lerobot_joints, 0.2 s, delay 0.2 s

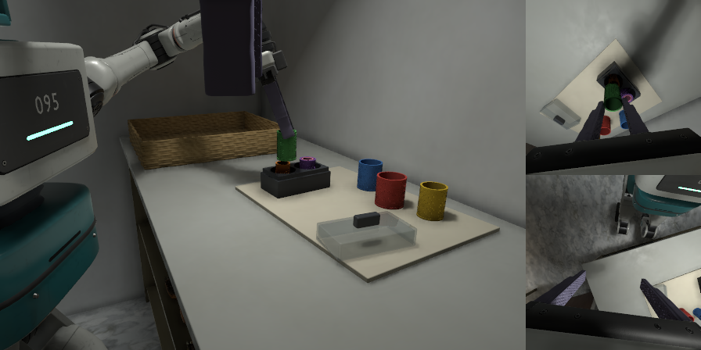R joints 154 29 -124 85 -38 102 -136, 399 -186 1084, 0 0 -100, 0 100 0, 128. L joints 139 72 -117 114 99 -87 38, 453 349 932, 35 -2 -94, 4 100 0, 42. Torso joints 196. Base. Camera 420 -449 1094, -2 95 -31, 100 2 -1
{"right_j1.pos": 154.5, "right_j2.pos": 29.4, "right_j3.pos": -123.7, "right_j4.pos": 84.7, "right_j5.pos": -38.0, "right_j6.pos": 101.6, "right_j7.pos": -136.2, "right_grip.pos": 100, "left_j1.pos": 139.0, "left_j2.pos": 71.8, "left_j3.pos": -116.6, "left_j4.pos": 114.0, "left_j5.pos": 98.8, "left_j6.pos": -86.5, "left_j7.pos": 37.7, "left_grip.pos": 33, "t1.pos": 196.1, "forward.pos": 0.0, "left.pos": 0.0, "turn_left.pos": 0.0}

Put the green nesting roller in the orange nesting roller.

{"right_j1.pos": 154.5, "right_j2.pos": 29.3, "right_j3.pos": -123.7, "right_j4.pos": 84.7, "right_j5.pos": -38.0, "right_j6.pos": 101.5, "right_j7.pos": -136.2, "right_grip.pos": 100, "left_j1.pos": 139.0, "left_j2.pos": 74.1, "left_j3.pos": -116.7, "left_j4.pos": 115.2, "left_j5.pos": 98.2, "left_j6.pos": -87.3, "left_j7.pos": 36.9, "left_grip.pos": 29, "t1.pos": 196.2, "forward.pos": 0.1, "left.pos": 0.0, "turn_left.pos": 0.0}
